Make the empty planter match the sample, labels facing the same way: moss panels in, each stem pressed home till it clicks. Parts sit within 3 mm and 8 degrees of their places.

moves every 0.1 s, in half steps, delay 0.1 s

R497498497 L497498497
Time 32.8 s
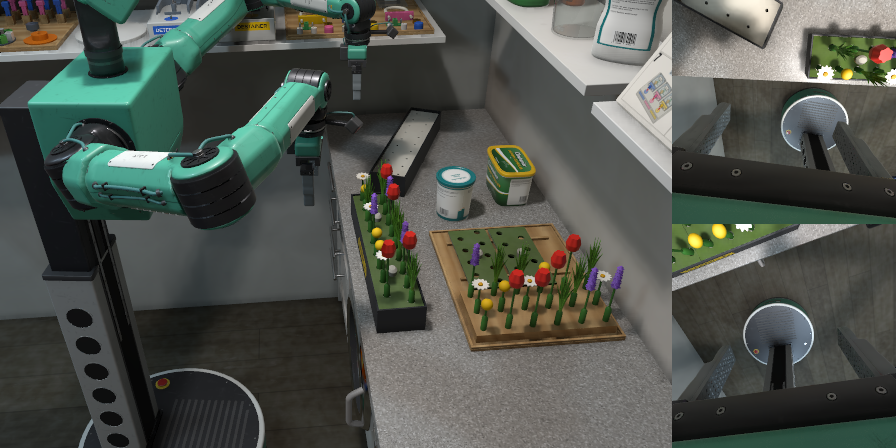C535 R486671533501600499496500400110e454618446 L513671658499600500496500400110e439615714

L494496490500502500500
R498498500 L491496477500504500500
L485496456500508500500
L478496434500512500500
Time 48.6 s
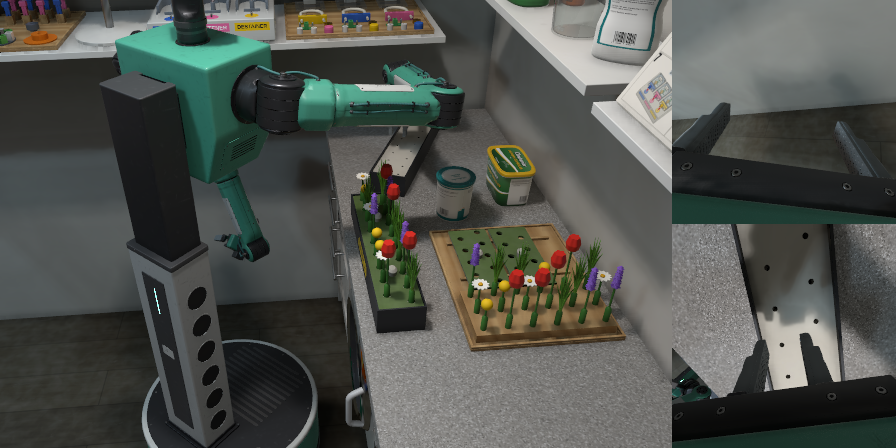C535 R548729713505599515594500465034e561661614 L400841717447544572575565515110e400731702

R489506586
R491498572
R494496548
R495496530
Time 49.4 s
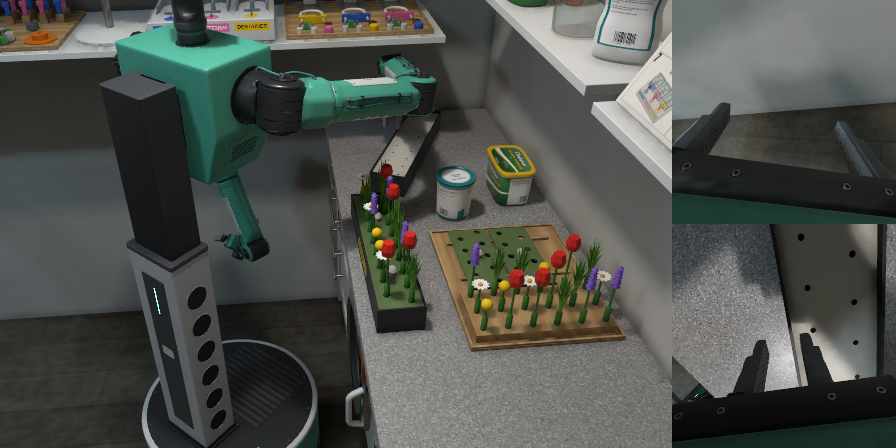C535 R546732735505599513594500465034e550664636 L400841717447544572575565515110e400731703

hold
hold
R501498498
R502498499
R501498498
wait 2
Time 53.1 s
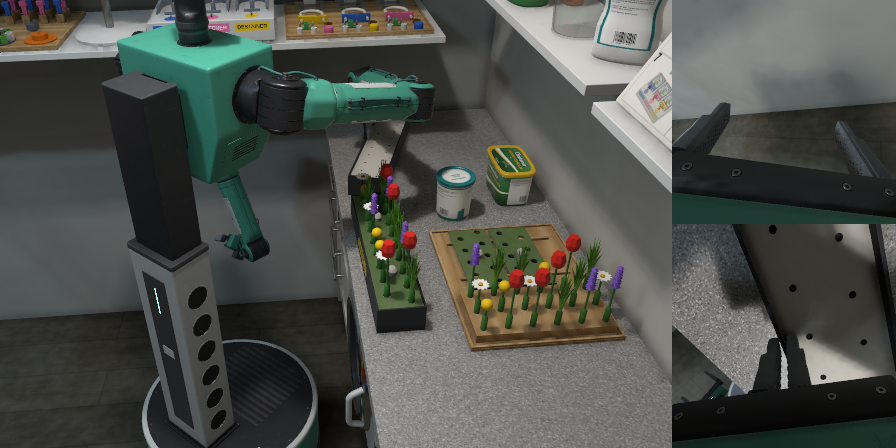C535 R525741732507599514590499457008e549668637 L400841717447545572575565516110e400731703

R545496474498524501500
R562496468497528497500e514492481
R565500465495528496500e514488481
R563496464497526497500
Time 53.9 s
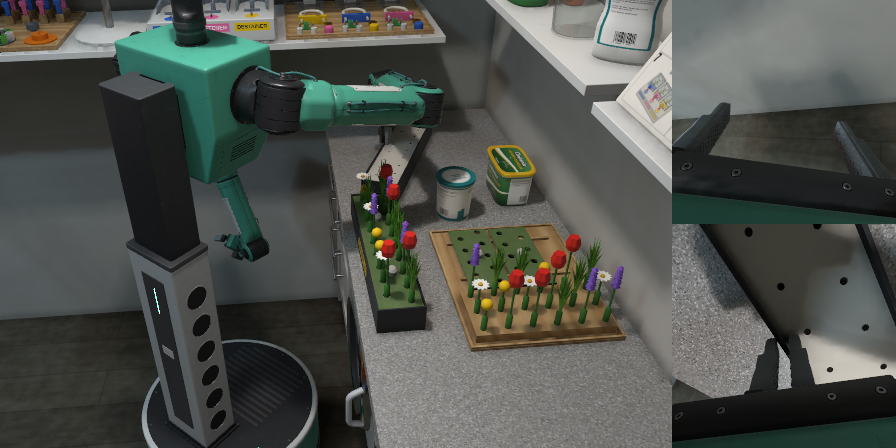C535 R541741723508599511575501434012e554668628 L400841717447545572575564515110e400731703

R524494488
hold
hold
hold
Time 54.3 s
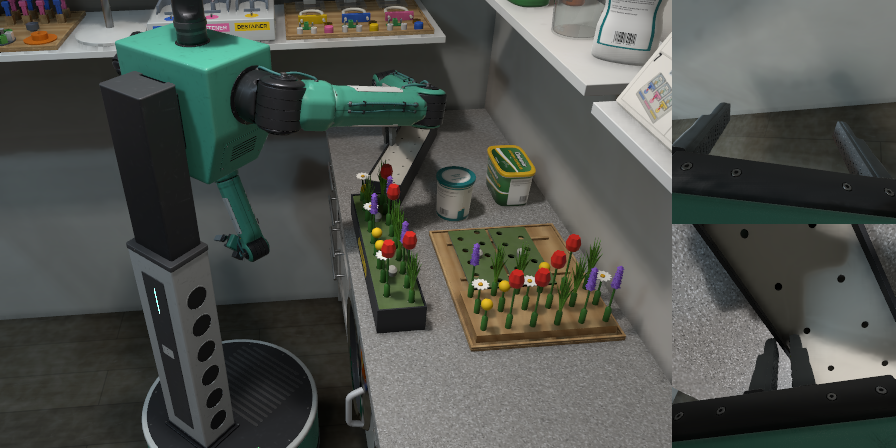C535 R544741722509599510573501431013e555668626 L400841717447545572575565515110e400731703

R506494493499504498525
hold
hold
hold
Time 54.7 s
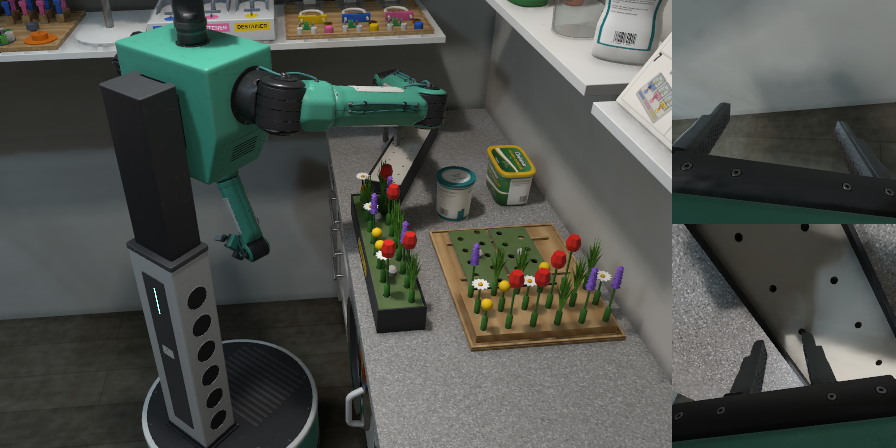C535 R545740721509599510572500430038e555668626 L400841717447544572575565515110e400731703

R498492499500502500500
R496476499
R499466483498498499500
R502468457493492502500
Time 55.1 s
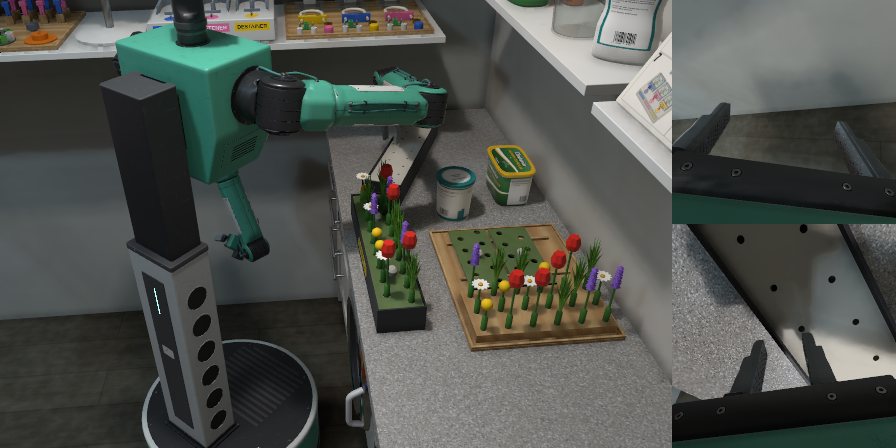C535 R545737721510599510571500430038e555667626 L400841717447545572575565515110e400731703

R507478427488486505500
R510488403484482506500e527482443
R515494392481482507500
R522494390479480506500
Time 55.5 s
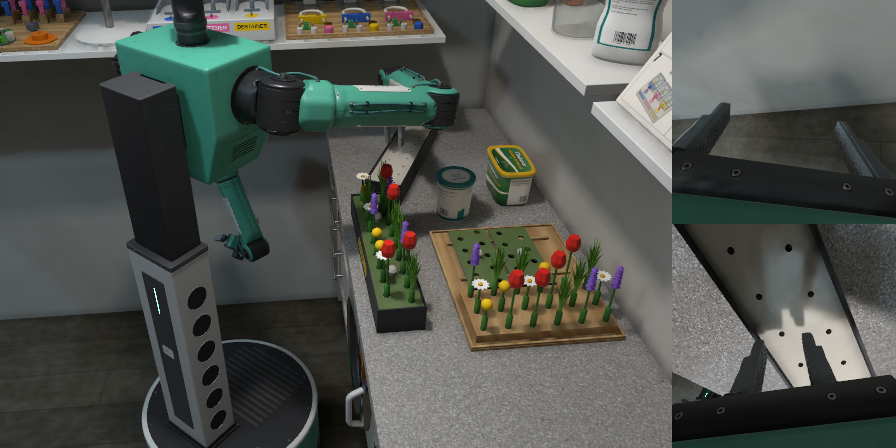C535 R547734704506600501579496438038e561663616 L400841717447544572575565516110e400731702

R526494391479478506462
R526492391479478506500
R527492391479480506500e515480436
R527494391479480506500
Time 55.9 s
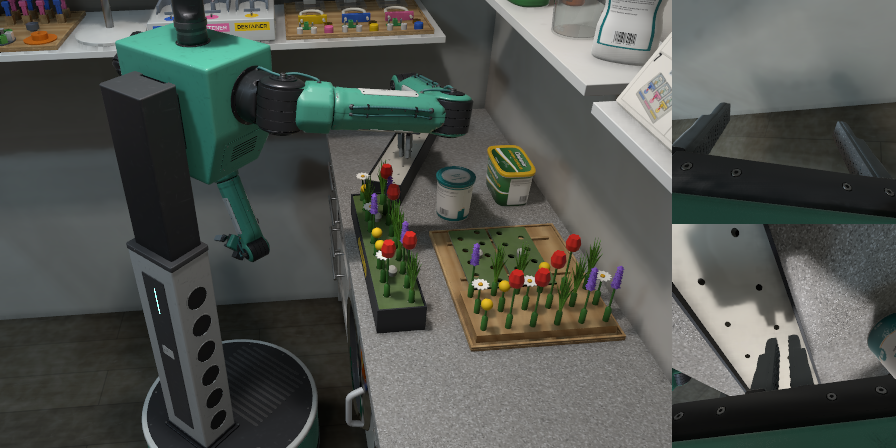C535 R552733683503599489587492451011e565661599 L400841717447544572575565516110e400731702

R524500403482482505500
R518510424484486506500
R511524449489490503500
R501540475
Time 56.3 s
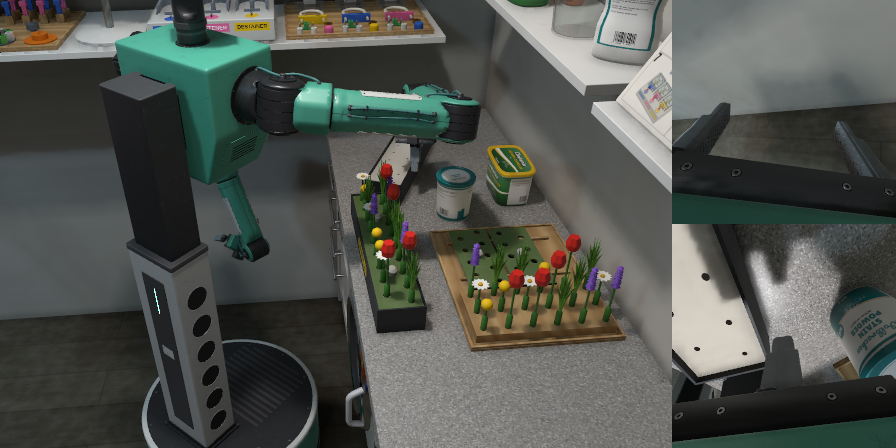C535 R558734661500597475593491465000e567658586 L400840717447544572575565516110e400731702

R488540490
R477526500498502499500
R469512506498504499500
R464504508500504500500
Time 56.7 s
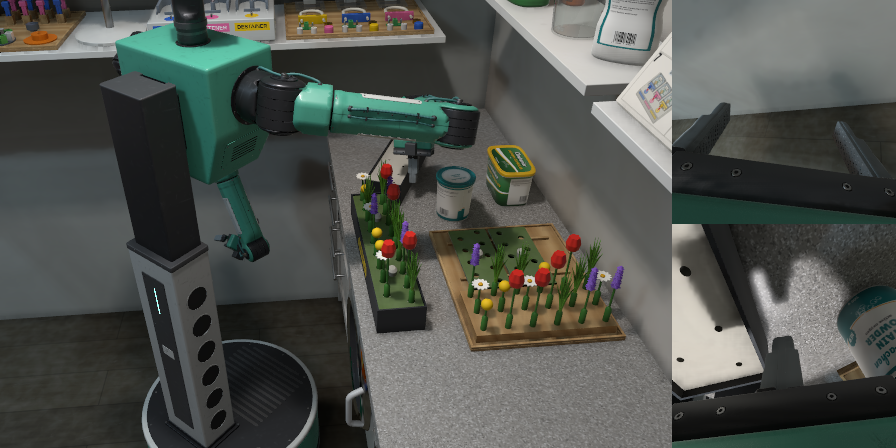C535 R555742659500596473593490465000e567661586 L400841717447544572575565516110e400731702

R464498508500504500500
R462498508500506500500
R451498511501506502500e498502520
R449498512501504502500
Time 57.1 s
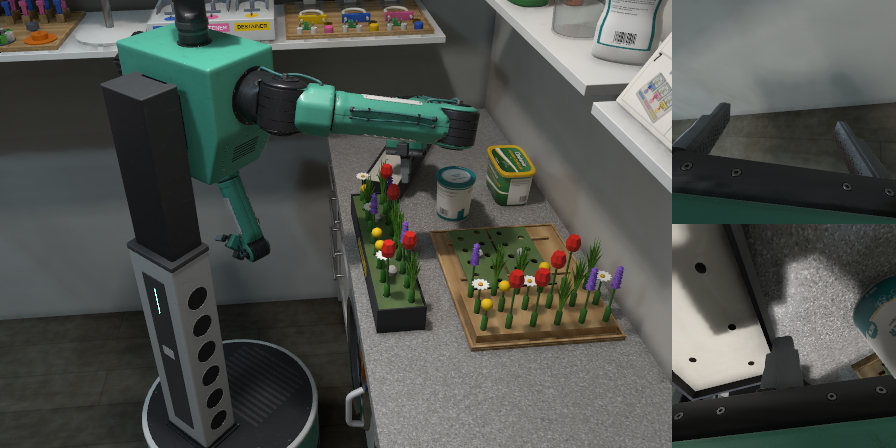C535 R550742660500596473592489461000e566663588 L401840717447544572575565516110e400731702

R444498513501504502500
R446500515501506502500
R450500515501504502500
R457498512501504502500 L498500499
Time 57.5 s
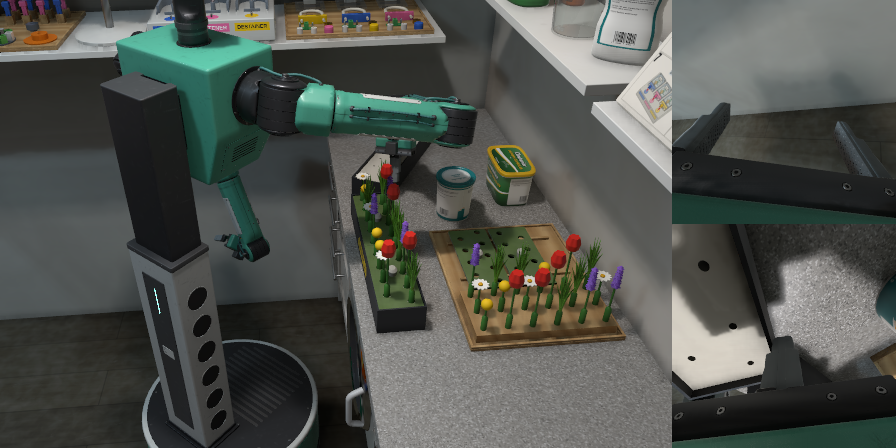C535 R542742662499596473590489458000e566663591 L400840717447544572575565516110e400731702

R468498511
hold
hold
hold
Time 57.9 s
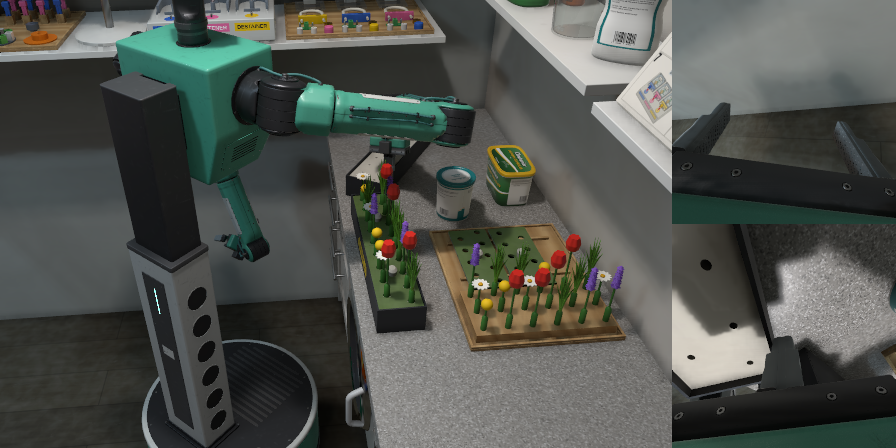C535 R538742663499596473589489456000e566664593 L400841717447544572575565516110e400731702

R488500505
R481500507501500502500
R469500512501504502500
R460500515501506502500
R453500520501506502500
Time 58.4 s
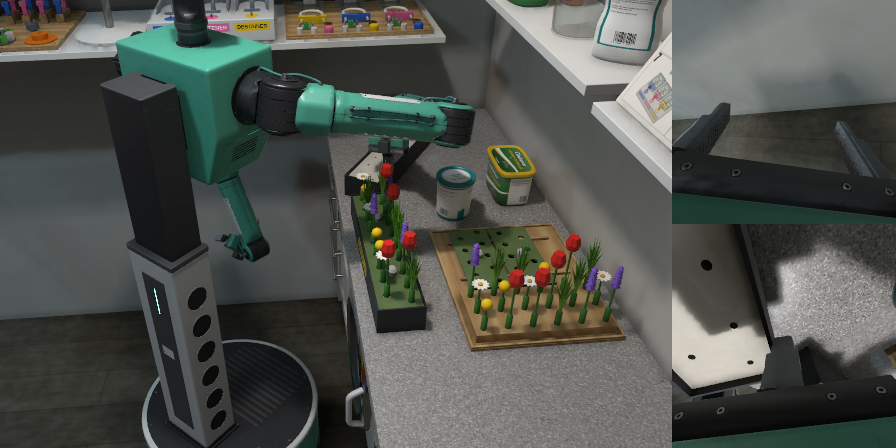C535 R537742664498596473589489455000e566664594 L401840717447544572575565516110e400731702

R450500521501506502500
R452500522503506503500
R461502518503504505500
R476502512
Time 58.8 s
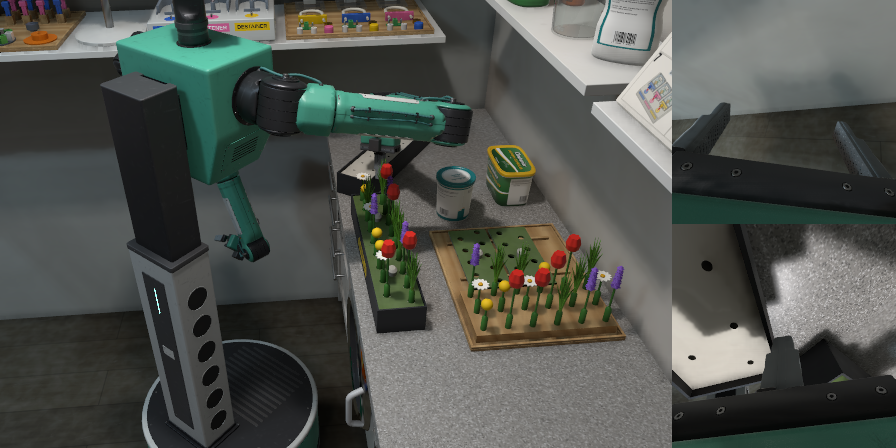C535 R530742666498596473586488450000e565666598 L401840717447544572575565516110e400731702

R483502510
R485502508503500503500
R488502507
hold
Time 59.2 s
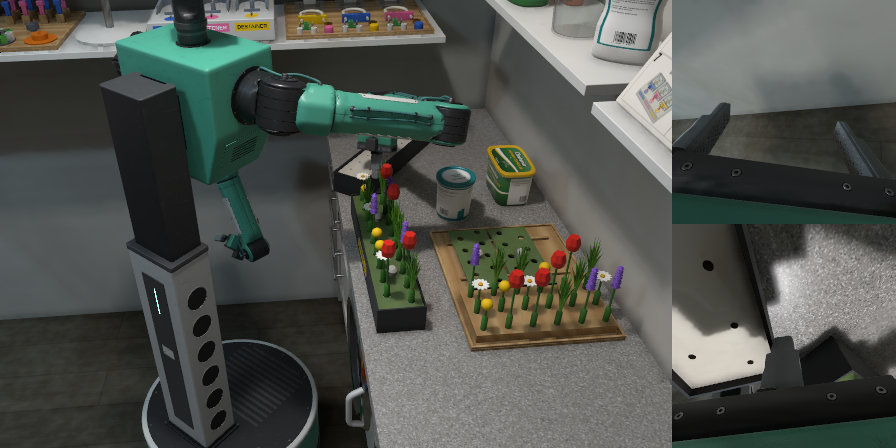C535 R529742667497596473585489449000e564666599 L400840717447544572575565516110e400731702

hold
R498498501
R508492494
R513474491e506480485
R511458491
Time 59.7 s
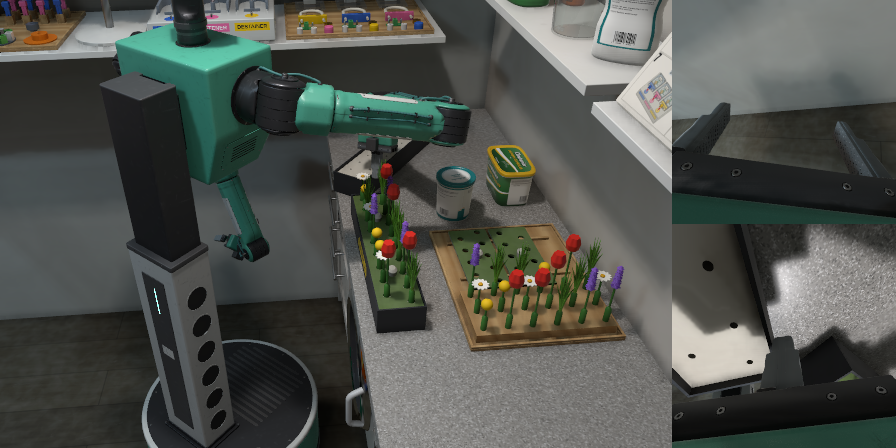C535 R529741667496596473585490449000e565666598 L400841717447545572575565516110e400731702

R504460495
R501470498
R498470506
R498468514
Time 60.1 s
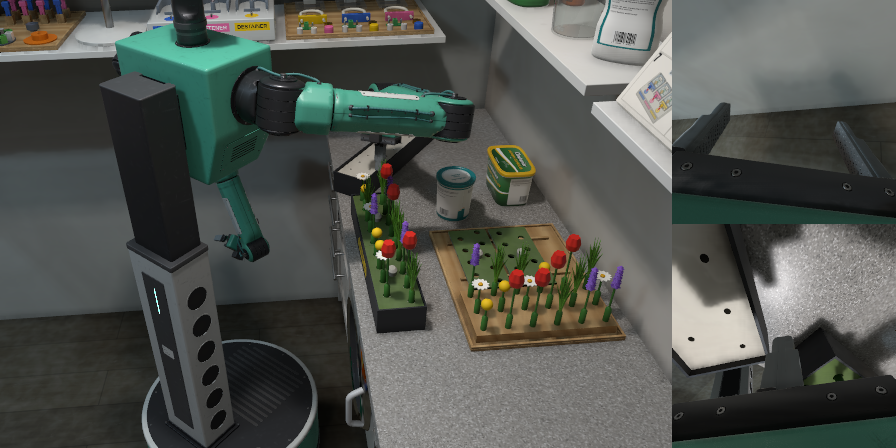C535 R531734665496596474585490449000e566662595 L400840717447544572575565516110e400731703

R502478544507500498500
R507490577514500494500
R508500600517500492500
R510506609517500492500e481504574
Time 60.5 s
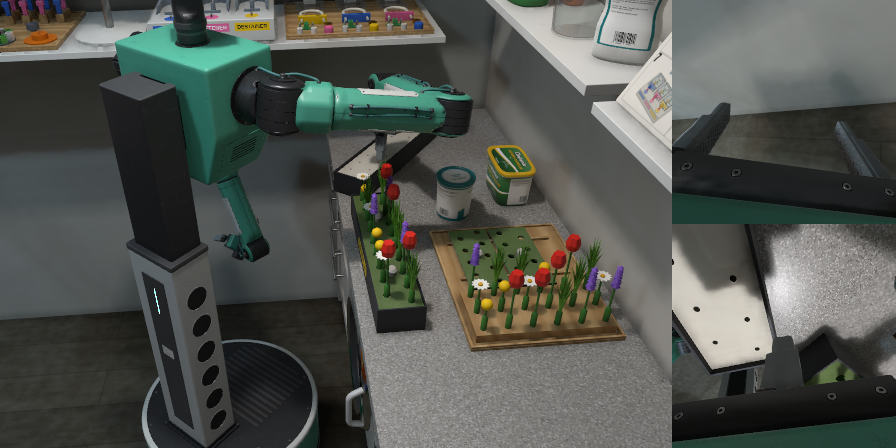C535 R532729675497598479585491449000e565660601 L400841717447544572575565516110e400731703

R511508614519500493500e478502575
R511508614519500493500
R511508614519500493500
R511506612521500494500
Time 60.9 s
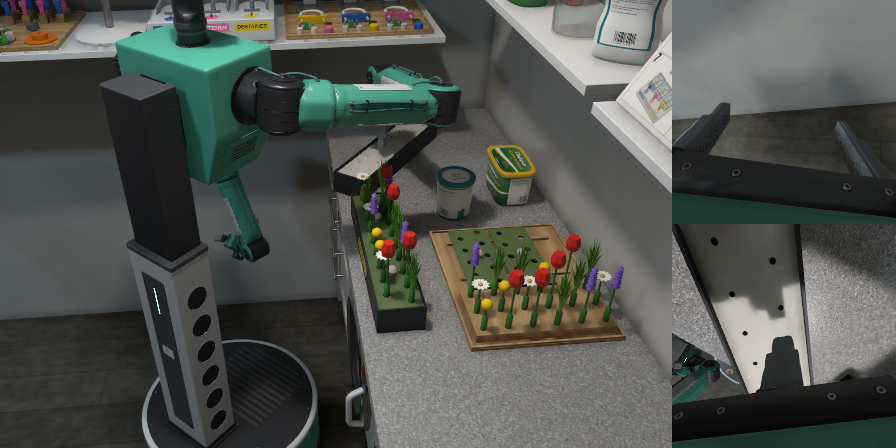C535 R535731700502600492585494447000e560662617 L400841717447545572575565515110e400731703

R511506612521502492500
R511508612519502491500e458508571
R511508614519500491500e453504574
R511506612519500491500e450506573
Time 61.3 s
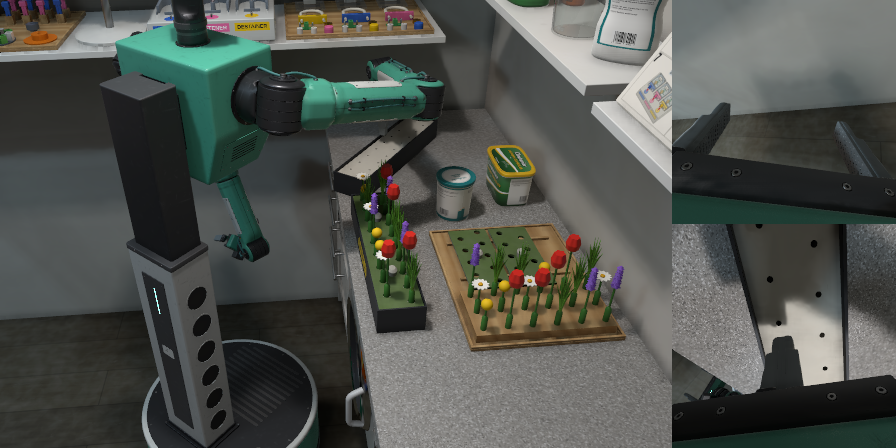C535 R538733725507600505584497446000e553664632 L400841717447544572575565515110e400731702

R509506598519500493500
R508504581516500494500
R507502556512500495500
R503500534507500496500
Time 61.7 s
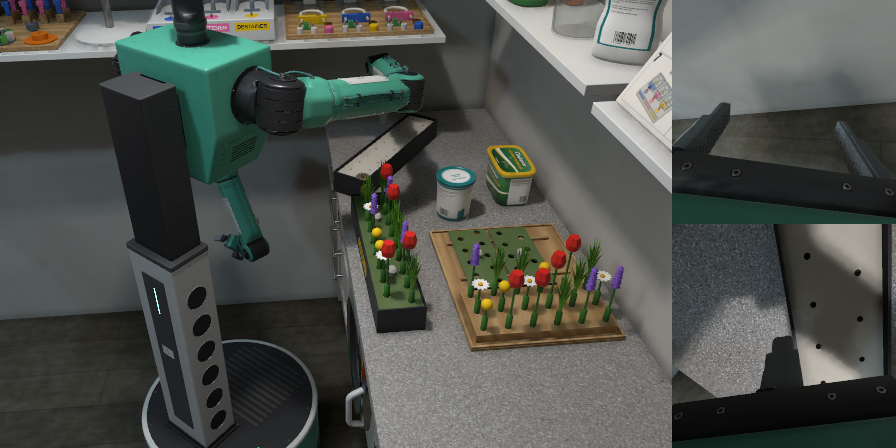C535 R541734747512598517584499446000e542666646 L400841717447545572575565515110e400731703

R502498515
hold
hold
R499512498
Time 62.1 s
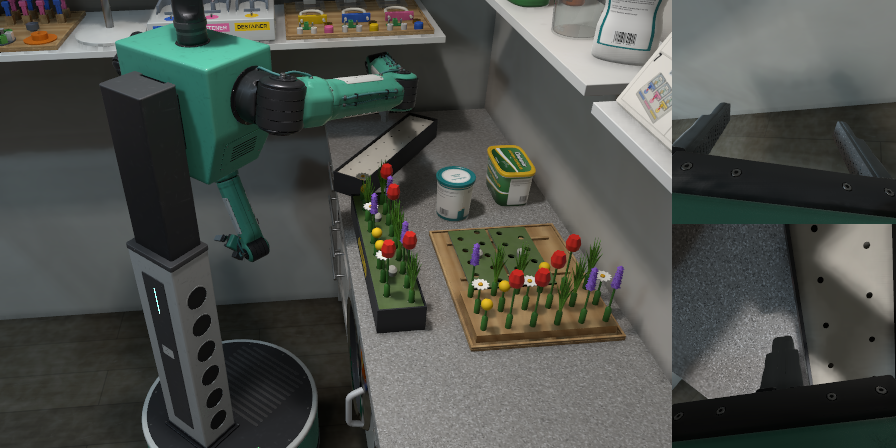C535 R542734752513597520584500446000e539666649 L400841717447545572575565515110e400731703

R501526498
R503536497
R509536492
R517522486
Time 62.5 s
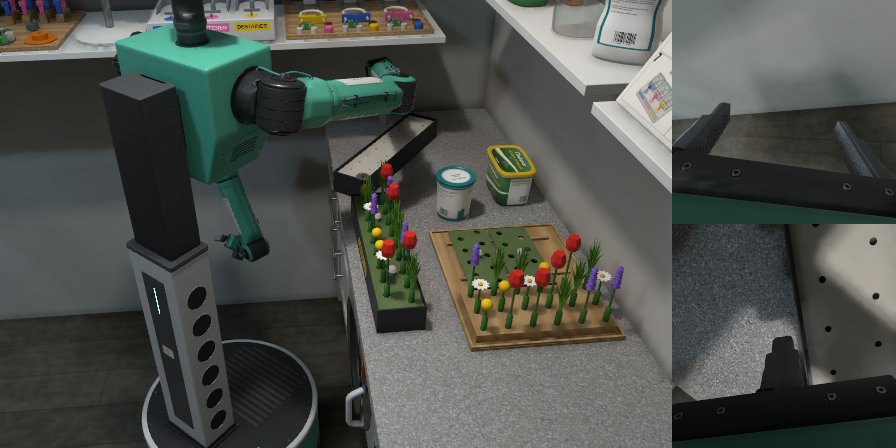C535 R542739752514597520584500446000e538669649 L400841717447545572575565515110e400731703

R526506481
R534500477502506501500e514496487
R551500467500514500500
R566500461499518498500
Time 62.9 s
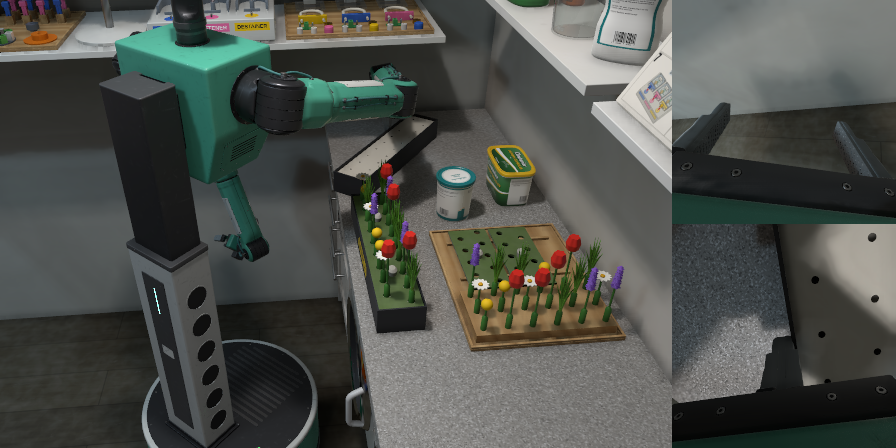C535 R545742751513597522584501445000e540670647 L400841717447545572575564516110e399731702

R569500456497518497500
R571502450496520499500
R568502447496522499500
R564502446496522499500
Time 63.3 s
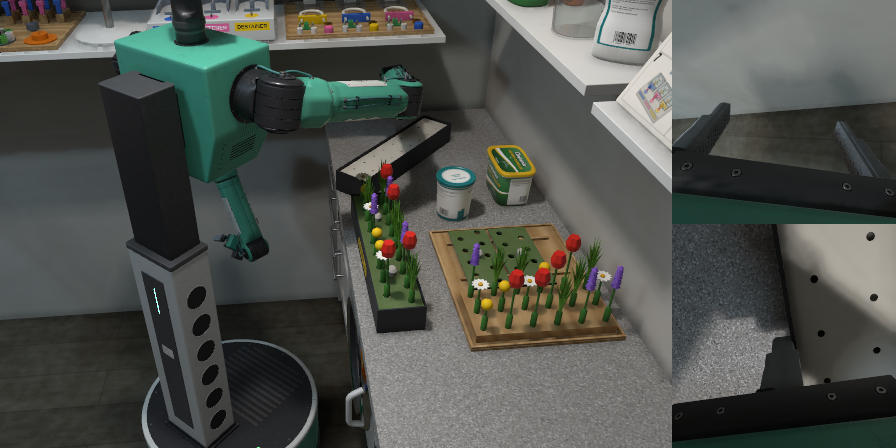C535 R554742747515597520578501437000e544670643 L400841718447545572575564515110e400731702

R559502446496520499500
R557502446497520497500e517496478
R556500443497520497500e520494475
R557502440496520499500e519500472
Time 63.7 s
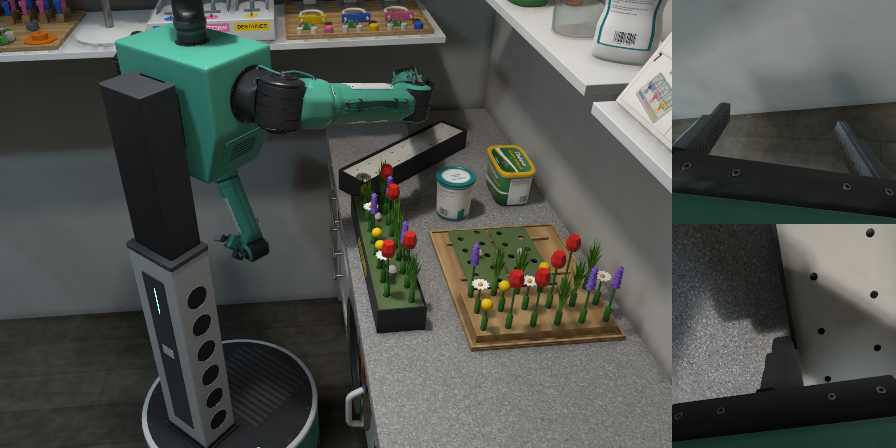C535 R564742740517597519569502427000e548669637 L400841717447545572575564515110e400731702

R556502437496522499500e518498474
R556502435494522498500
R550502435494520498500
R541502445496518499500
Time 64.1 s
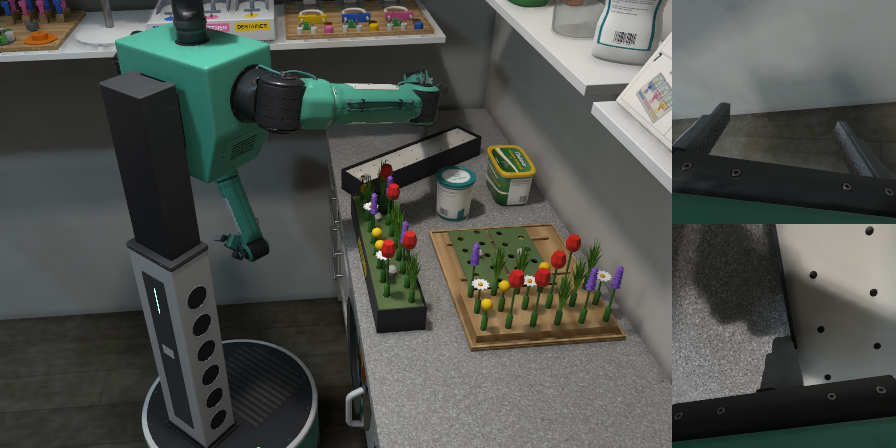C535 R575742731520597516557502418000e552668631 L400841717447545572575565515110e400731702

R530502455496514501500
R521502464
R509502478
R507502483
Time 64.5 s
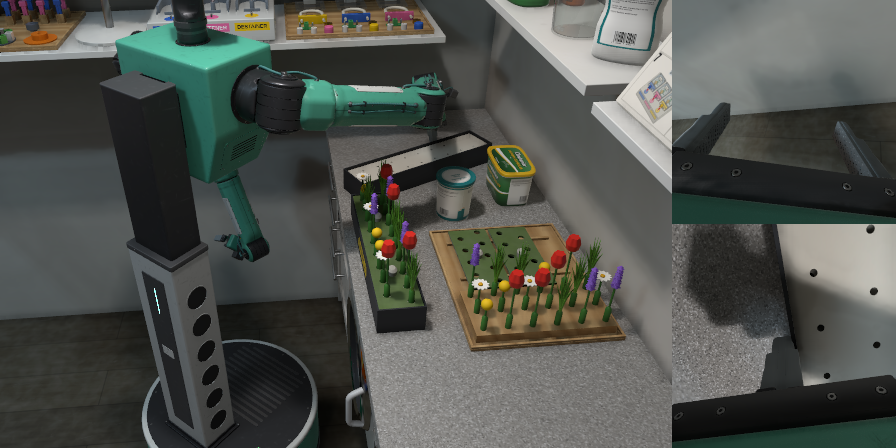C535 R580742725521597514551502414000e555668626 L400841717447545572575565515110e400731702

hold
R505502483
R508502473498506499500
R509502461498510499500
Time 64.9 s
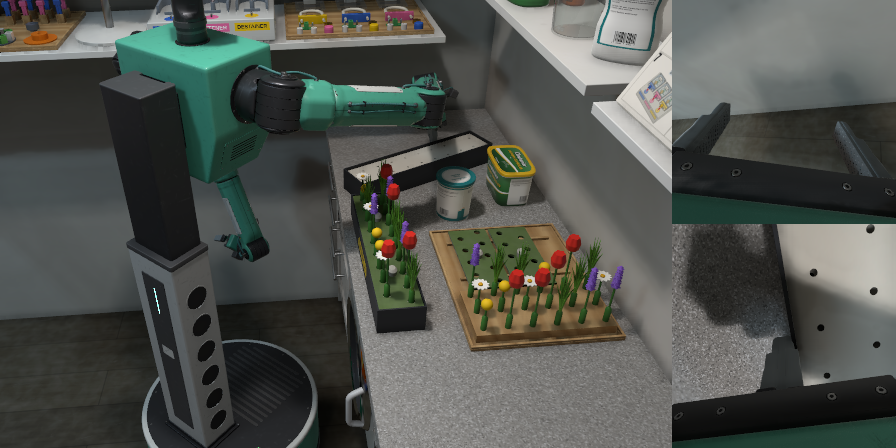C535 R580742724521597514550501414000e555668626 L400841717447545572575565515110e400731702

R511502447496514499500
R512502439496516499500
R513502435494516500500
R513502435494516500500
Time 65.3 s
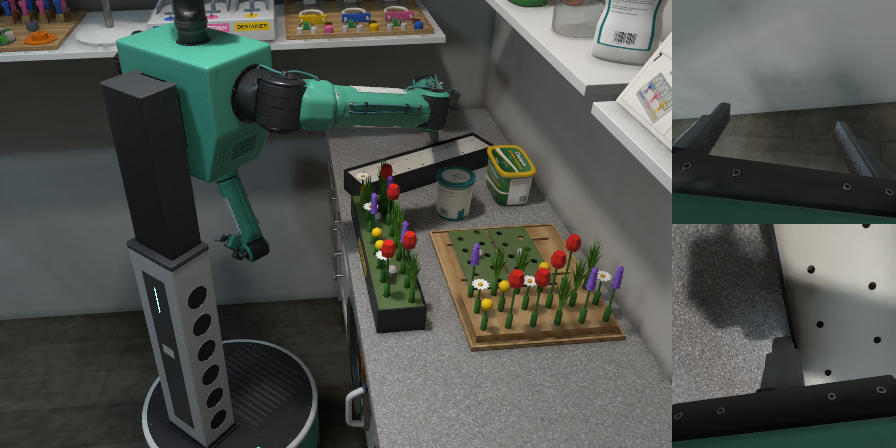C535 R581742720522596514545502411000e557668621 L400841718447545572575565515110e400731702

R512504443494516500500
R510504451494514500500
hold
R503504474
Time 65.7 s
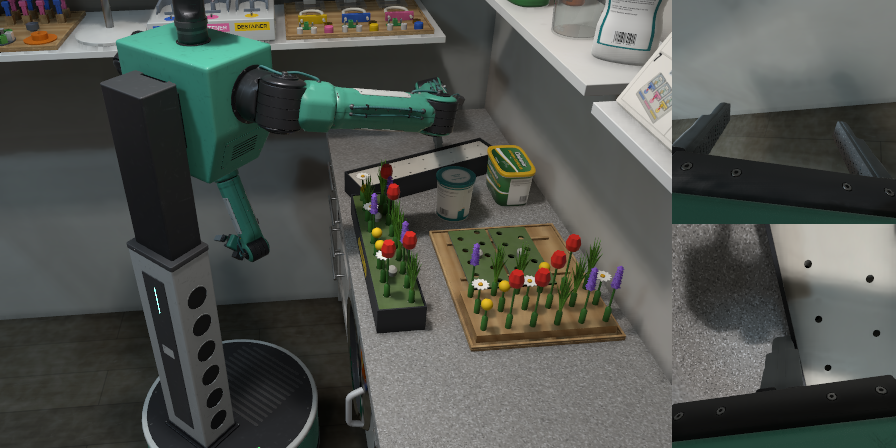C535 R583742712523597512537502407000e560668615 L400841717447545572575565515110e400731702

hold
hold
R498498491e495494517
R494488500
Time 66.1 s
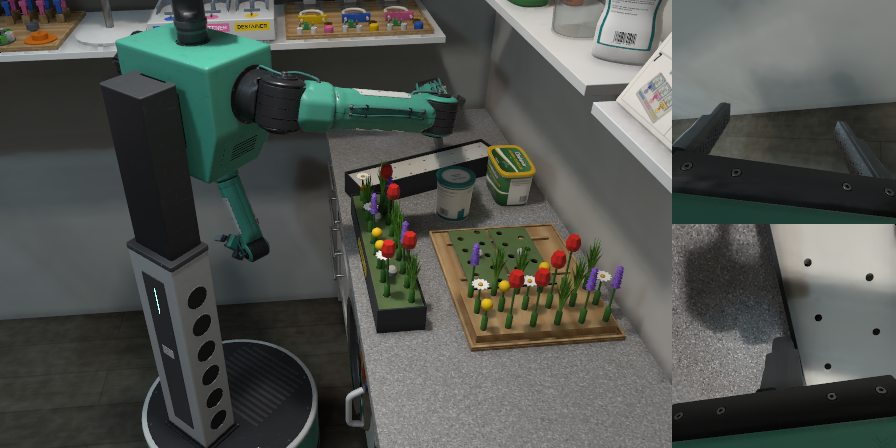C535 R583742711523597511536502407000e560668614 L400841717447545572575565515110e400731702

R493470504
R494456505
R494462505
R498472501
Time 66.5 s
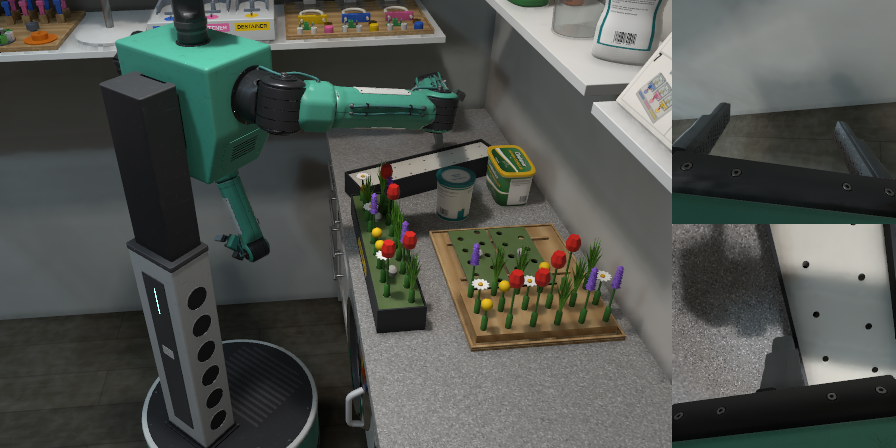C535 R583738711523597509535500406000e560665616 L401840717447544572575565515110e400731702

R499472496
R500464485500498500500
R502460459499490502500
R505458433497480503500
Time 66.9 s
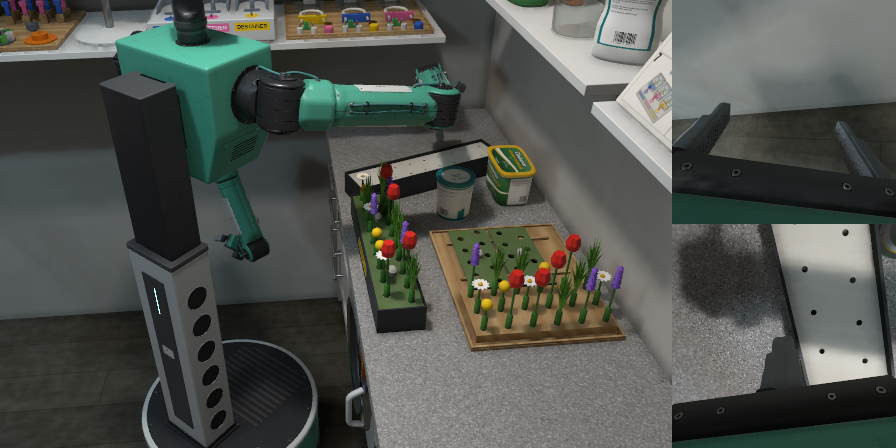C535 R583730711523597509536500407000e561662614 L400841717447544572575565515110e400731702

R507458410496472505500e525474414
R508462400496470505500e522474404
R509462396496472505500e516474403
R507462398494470505500e508480400
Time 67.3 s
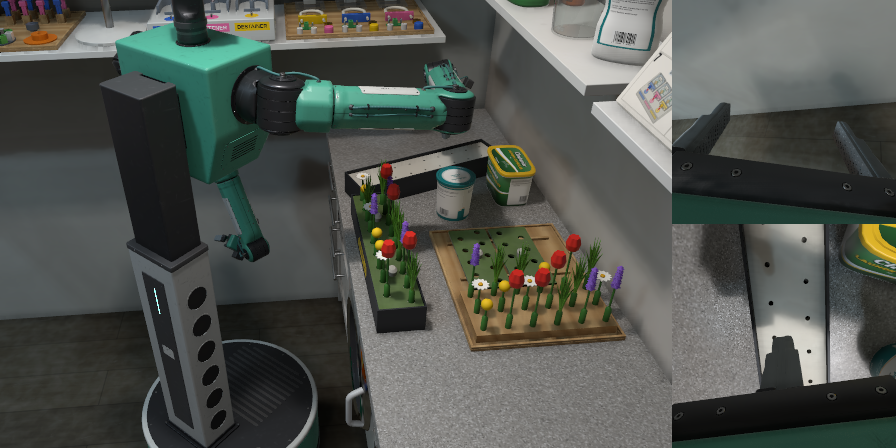C535 R585722693519598511553499415000e567657595 L400841717447544572575565516110e400731702

R507462396494470505500e503484405
R507464396494470507500e496484405
R508468394496470507500e492480406
R507474392496470505500
